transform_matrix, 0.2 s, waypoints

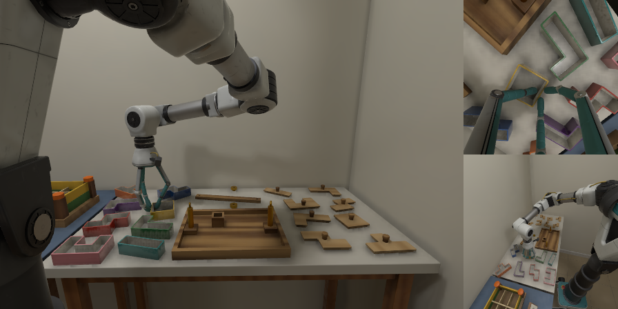R 451 -104 38, 0 0 -100, -9 100 0, 18, tips 0 -16 199, 13 7 200, -13 7 200. Base. Camera -281 -266 382, 96 -15 -24, -16 -99 -1
matrix: -0.996 -0.092 -0.001 0.451 -0.092 0.996 -0.002 -0.104 0.001 -0.002 -1.000 0.038; gripper: 0.018; thumb: 0.000 -0.016 0.199; index: 0.013 0.007 0.200; middle: -0.013 0.007 0.200
base: 0.000 0.000 0.000

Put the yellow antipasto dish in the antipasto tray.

matrix: -0.996 -0.092 0.001 0.451 -0.092 0.996 -0.002 -0.104 -0.001 -0.002 -1.000 0.034; gripper: 0.007; thumb: 0.000 -0.011 0.199; index: 0.008 0.004 0.200; middle: -0.008 0.004 0.200
